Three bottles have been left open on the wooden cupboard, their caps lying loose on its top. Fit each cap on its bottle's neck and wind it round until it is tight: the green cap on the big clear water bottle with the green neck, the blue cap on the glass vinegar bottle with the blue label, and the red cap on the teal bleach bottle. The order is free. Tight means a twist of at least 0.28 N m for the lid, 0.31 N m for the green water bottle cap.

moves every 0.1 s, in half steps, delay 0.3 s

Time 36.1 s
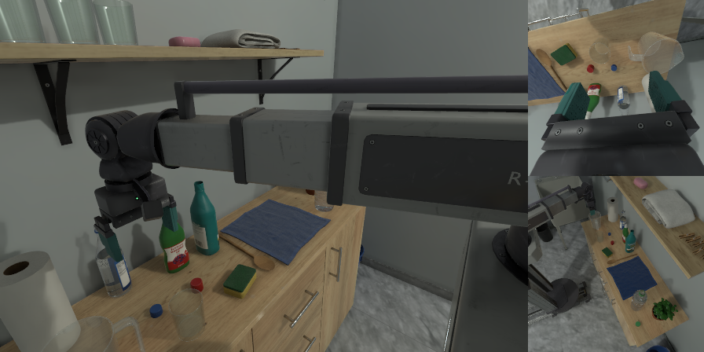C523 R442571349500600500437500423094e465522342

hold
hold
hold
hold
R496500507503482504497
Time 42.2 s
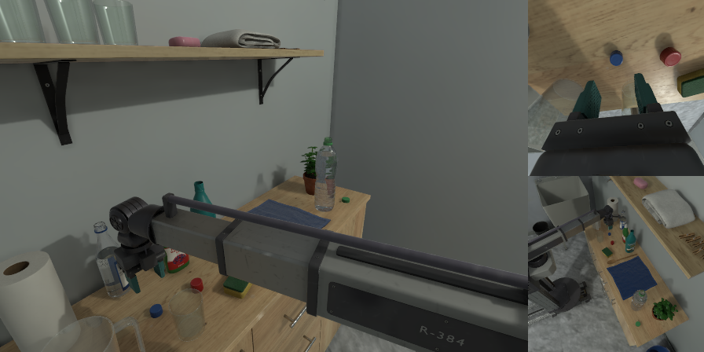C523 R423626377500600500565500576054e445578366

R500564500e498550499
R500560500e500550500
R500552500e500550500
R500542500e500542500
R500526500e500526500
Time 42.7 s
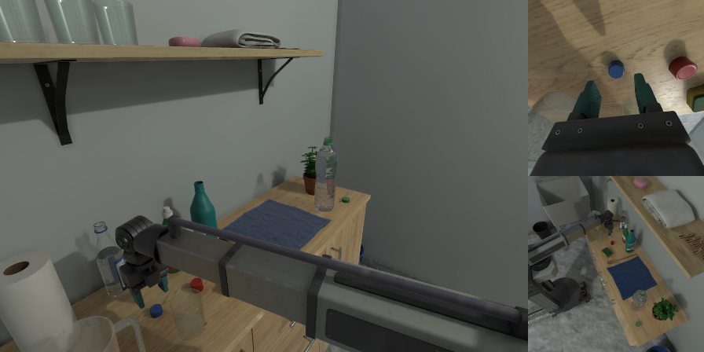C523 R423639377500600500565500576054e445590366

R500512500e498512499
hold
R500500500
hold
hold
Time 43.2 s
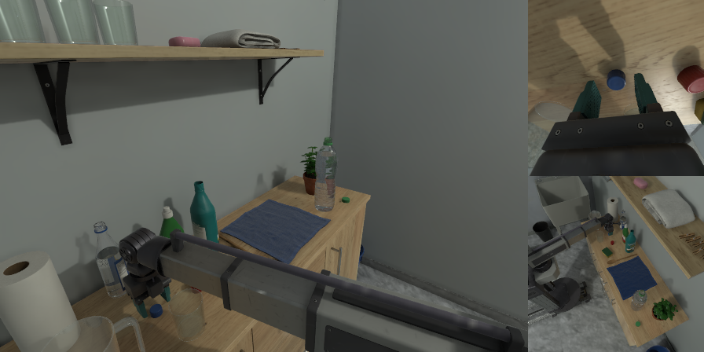C523 R423645377500600500565500576054e445596366

hold
R503500499501500498500
hold
R503500499
hold
hold
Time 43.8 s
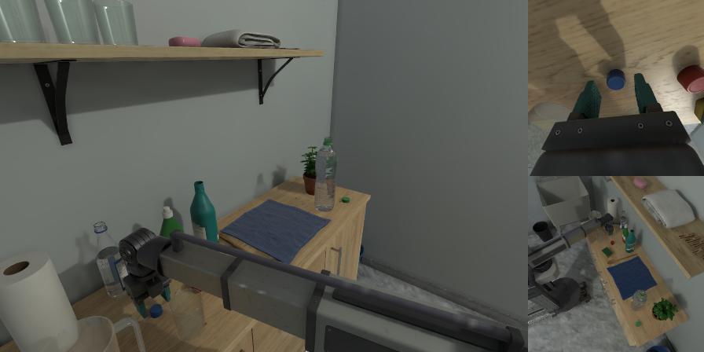C523 R423645377500600500565500576054e445596366

R500504500
R500516500e500516500
R500530500e500530500
R500534500e500534500
R500524500e500524500
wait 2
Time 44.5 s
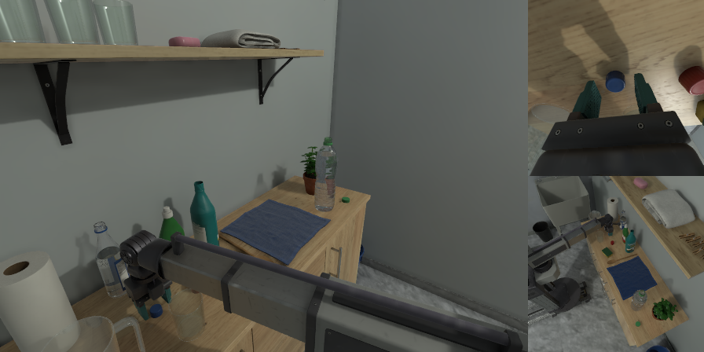C523 R423648377500600500565500576054e445601366

hold
R500500500500500500460
R500500500500500500460
R500500500500500500460
hold
R500500500500500500460
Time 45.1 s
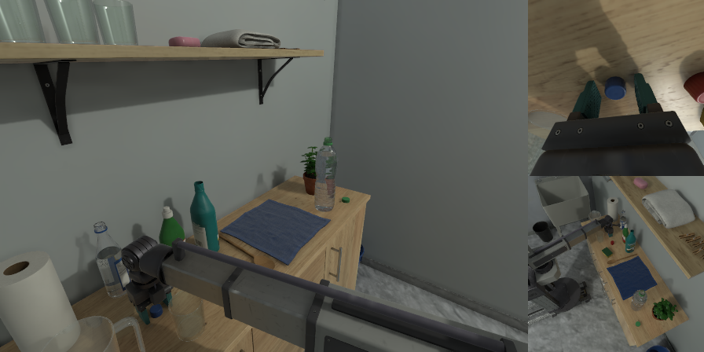C523 R423650377500600500565500576054e445602366

R500500500500500500460
R500500500500500500465
hold
hold
hold
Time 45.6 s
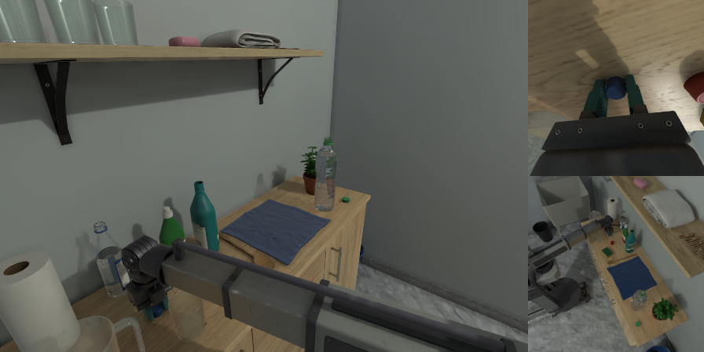C523 R423650377500600500565500576030e445602366

hold
R500498500
R500490500e499490502
R500480500e499480502
R500468500e499468502
R500456500e500458500
R500446500e500450500
R500436500e500448500
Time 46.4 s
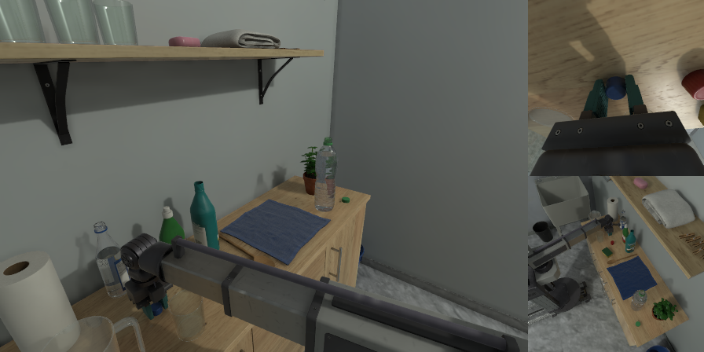C523 R423647377500600500565500576030e445599366

R500434500e499448502
R500434500e499450502
R500436500e499450502
R500436500e499448502
R500434500e500448500
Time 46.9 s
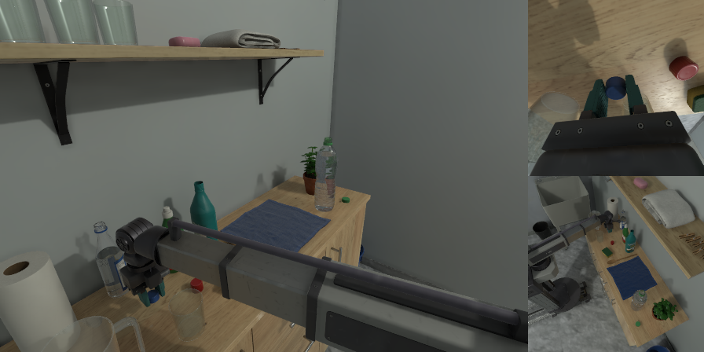C523 R423635377500600500565500576030e445586366

R500434500e500450500
R500434500e500448500
R500436500e500450500
R500436500e499450502
R500434500e499450502
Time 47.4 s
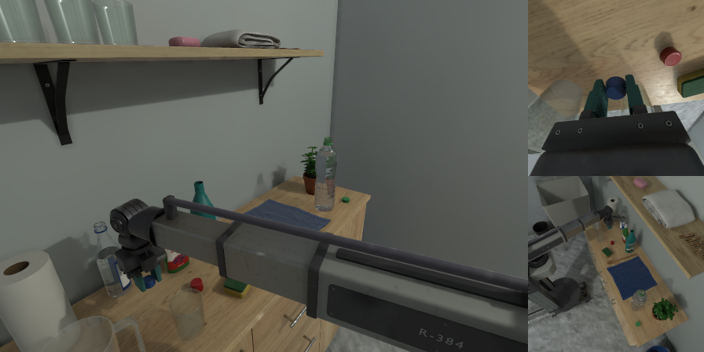C523 R423623377500600500565500576030e445574366

R500436500e499450502
R500436500e500450500
R500436500e500450500
R500434500e500448500
R500436500e500448500
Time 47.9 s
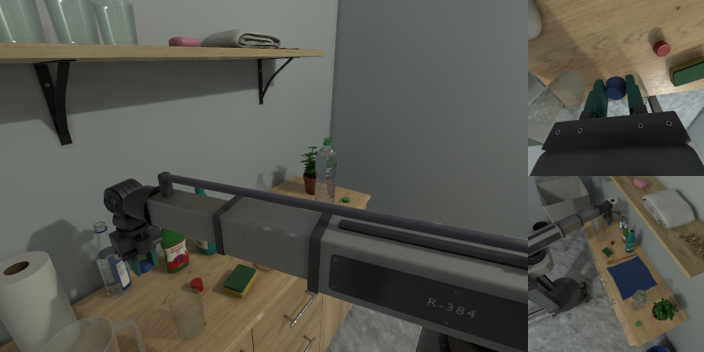C523 R423610377500600500565500576030e445561366

R500436500e500448500
R500442500e500450500
R500452500e500452500
R500468500e499468502
R500484500e499484502
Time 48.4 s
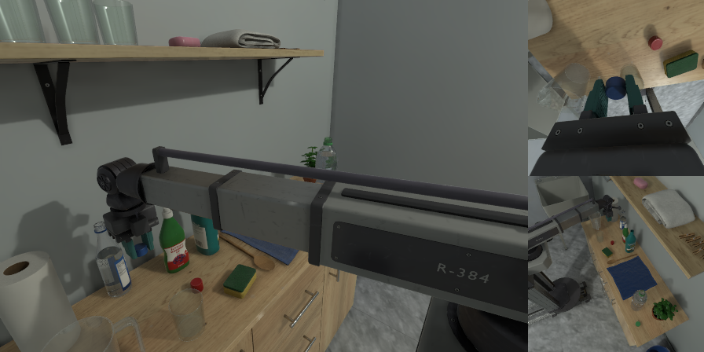C523 R423598377500600500565500576030e445549366

hold
hold
hold
R490500506504516511500
R481498511506534523500
R471494517511554537500
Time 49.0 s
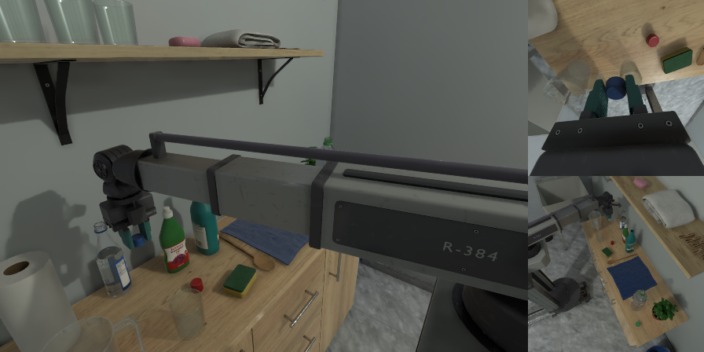C523 R423593377500600500565500576030e445544366

R468488520509564545500
R464484522505572547500
R464480522498576548500
R465478521491578545500
R468478520484578541500
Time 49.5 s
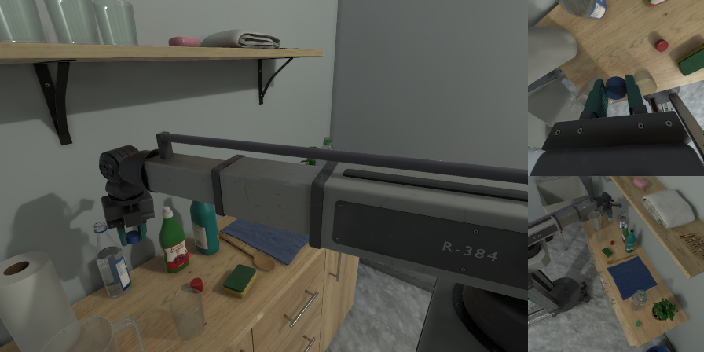C523 R418592380479597510586514549030e451545364

R468480520477578538500
R470484521473576536500
R471488519468576533500
R471492517463576529500
R471494517461576525500
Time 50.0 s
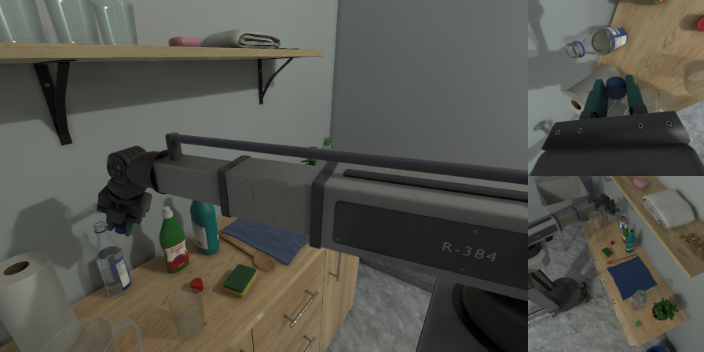C523 R410587385457588521588546487030e453545364

R471498517459576520500
R471502517456576516500
R471506517455576514500
R469512518455576509500
R470514516458574504500
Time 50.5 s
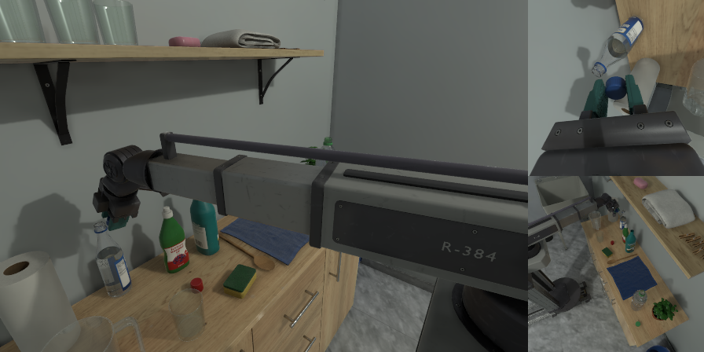C523 R403586389453585523549548427030e448544367

R473512513464558500500
R482508509477540497500
R491504504487520498500
hold
hold
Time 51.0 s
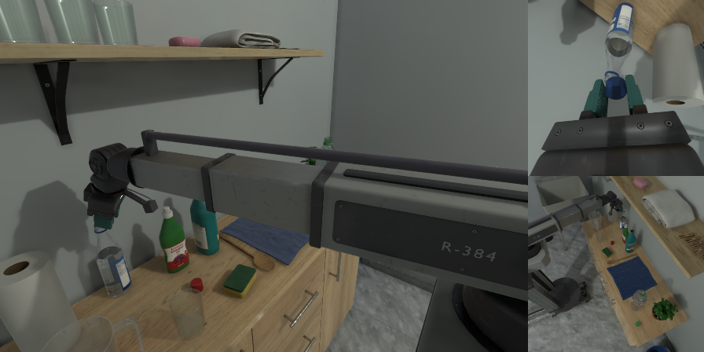C523 R396588393461590519498520402030e437544372

hold
R491506504498500495500
R481510511493500487500
R473514513490500479500
R472514515490500479500
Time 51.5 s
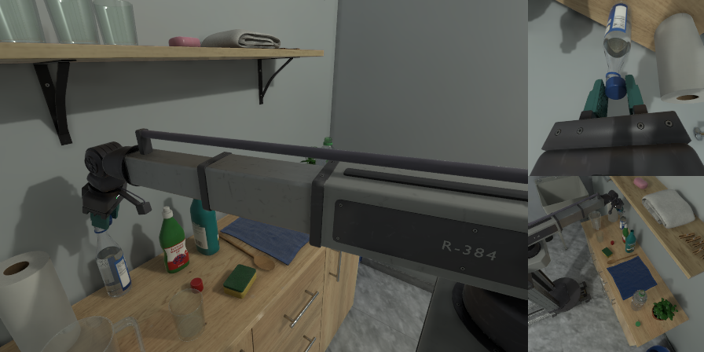C523 R395589393463591518492517402030e436545373

R476510513491500482500
R479508510494500486500
R485504508496500491500
R487502507498500495500
R491502504497500496500
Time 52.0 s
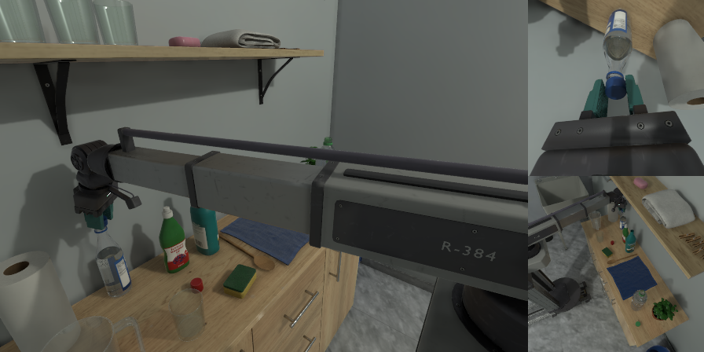C523 R390592396477597511494510401030e423545380

R495502502498500495500
R497502501496500491500
R498504499494500490500
R500504500493500487500
R500506500492500485500
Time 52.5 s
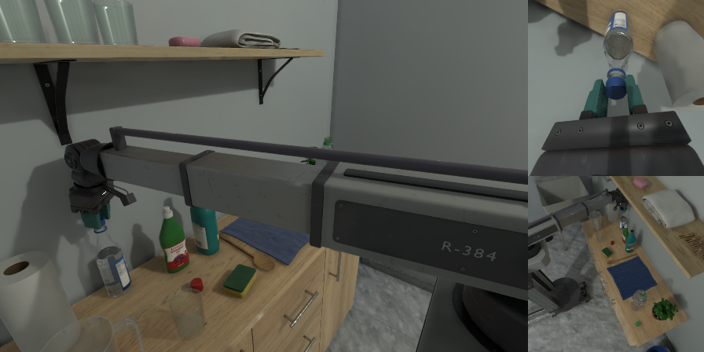C523 R388592397482598509495508401030e419545382

R500504500491500482500
R500502500491500482500
R500502500493500483500
R500500500495500488500
R500500500497500492500
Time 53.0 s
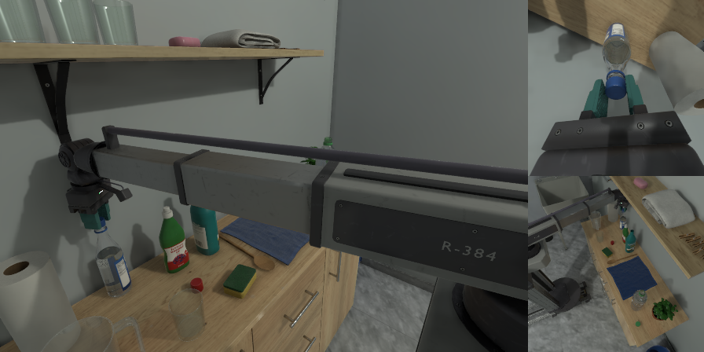C523 R388593397494600503495502400030e413545385

R500500500
hold
hold
R500504500
R500512500e501512503
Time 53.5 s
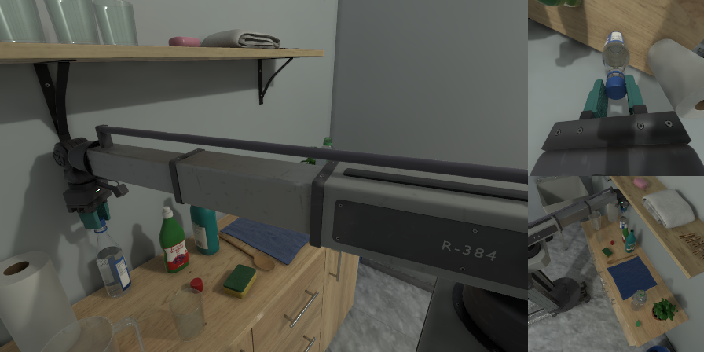C523 R388593397500600500495500400030e410545386

R500520500e501520503
R500518500e499518502
hold
hold
R495508502498504499500
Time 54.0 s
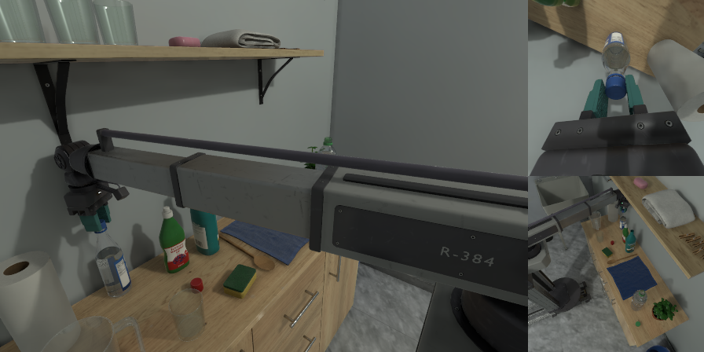C523 R388595397499600500495500400030e410547386

R496508503498534499500
R496508503498568499500
R497508501498590499500
R497508501498596499500
R497508501498596499500
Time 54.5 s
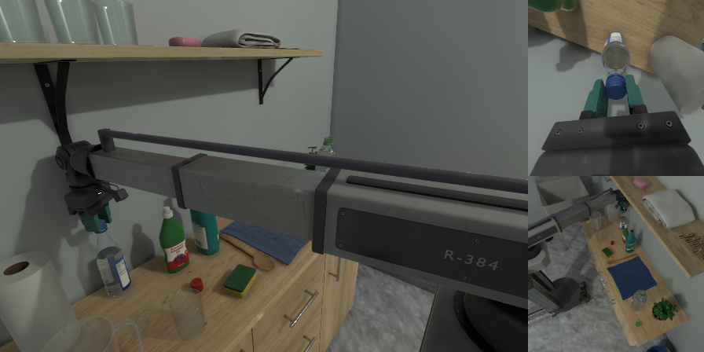C523 R388595397499600500476500403030e410547386

R495508502498598499500
R495508502498596499500
R496508503498592499511
R497506501498562499500
hold
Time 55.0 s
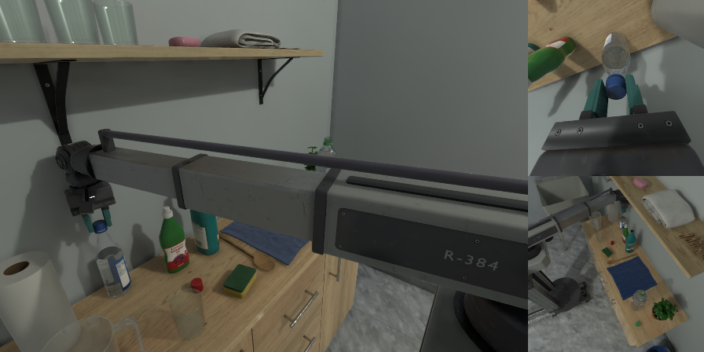C523 R388595397499600500414500448030e410547386

hold
hold
R503496499500500500500
R497500501500494500500
R497500501500466500500
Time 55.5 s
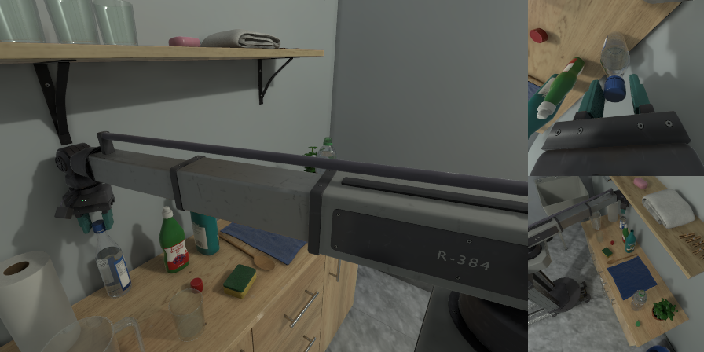C523 R388596397500600500404500473041e410548386

R500498500500432500500
R500498500500412500500
R500500500500406500500
R500500500500404500500
R500500500500404500500
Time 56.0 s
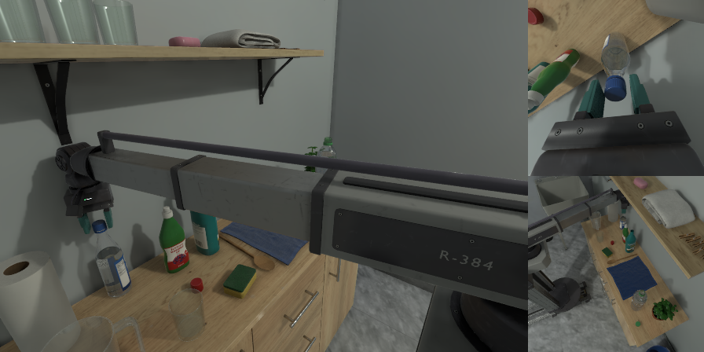C523 R388596397500600500419500441041e410547386

R500500500500404500500
R500500500500410500500
R500500500500438500500
hold
R500500500500494500500
